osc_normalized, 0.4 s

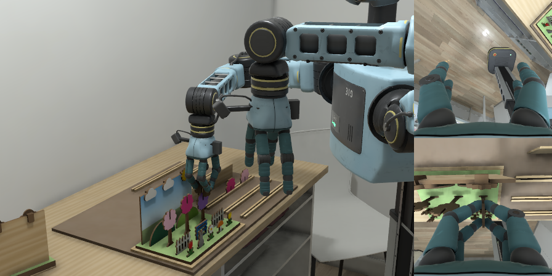R 420 -170 125, 0 0 -100, -62 -78 0, 0, tips 19 -6 130, 19 7 130, -19 7 130, -19 -7 130. L 363 306 335, 0 0 -100, 0 -100 0, 112, tips 19 66 131, 19 -66 131, -19 -66 131, -19 66 131. Base. Camera 569 1188 676, -11 -95 -30, -99 12 -1

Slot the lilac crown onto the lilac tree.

[0.001, 0.001, -0.004, 0.005, 0.003, 0.005, 1.00, 0.000, 0.000, 0.000, 0.000, 0.000, 0.000, 0.000, 0.000, 0.000, 0.000, 0.000, 0.000, -0.002, 0.001, 0.000, 0.000, 0.000, 0.000, -1.00, 0.000, 0.000, 0.000, 0.000, 0.000, 0.000, 0.000, 0.000, 0.000, 0.000, 0.000, 0.000, 0.000, 0.000, 0.000]
